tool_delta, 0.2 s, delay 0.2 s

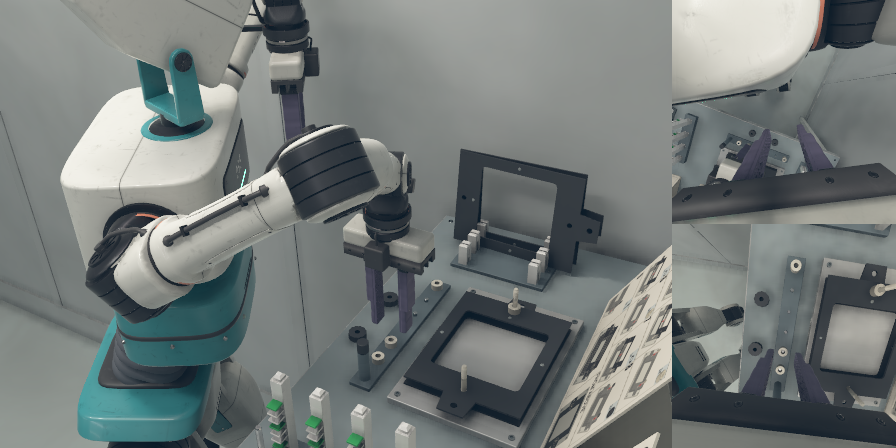R 37 778 945, 1 100 0, 85 -1 -53, 38. L -98 559 1123, 0 100 0, 2 0 100, 48. Base. Camera 828, -3 53 84, 100 6 0

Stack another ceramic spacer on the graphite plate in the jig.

R498497509501499500500 L500500500 B500500500
